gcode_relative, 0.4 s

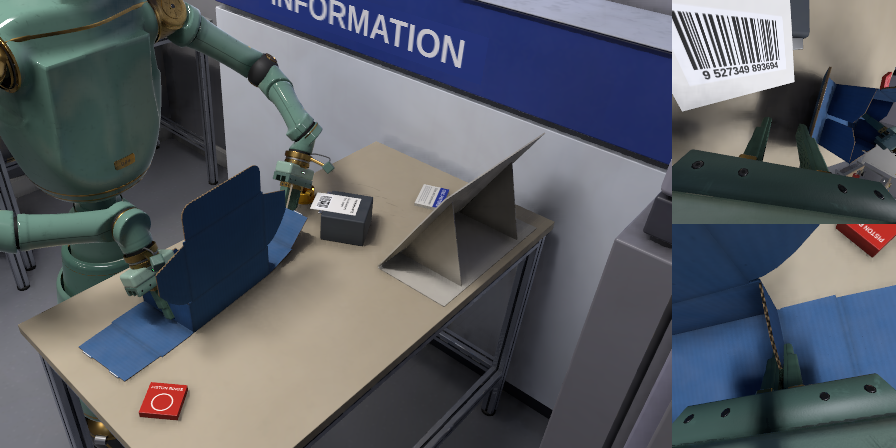R 493 -193 22, 44 1 -90, -1 -100 -2, 2. L 476 209 50, 16 -57 -80, -2 -82 58, 35. Base. Camera 1316 -808 961, -46 67 -58, 81 58 3

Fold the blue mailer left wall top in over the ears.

T1 G91 G1 X0.3 Y0.7 Z-0.1 A-1.5 B0.1 C0.0 S1.4
T2 G91 G1 X8.6 Y-46.9 Z50.3 A7.1 B0.0 C-0.4 S68.9
